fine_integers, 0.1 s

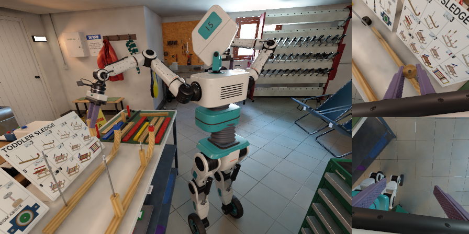R 320 -300 367, 0 0 -100, 0 -100 0, 128. L 155 740 256, -15 40 -90, 92 38 1, 31. Base. Camera -707 680 602, 82 -41 -40, -46 -89 -4
31978,-30013,36659,31415,2,-6,12800,15492,73995,25618,-15338,-22938,-3560,3057,0,0,0

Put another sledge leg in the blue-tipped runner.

31976,-29986,36641,31424,0,-3,12800,14574,72751,25151,-15330,-22956,-3430,28,-1,3,-2
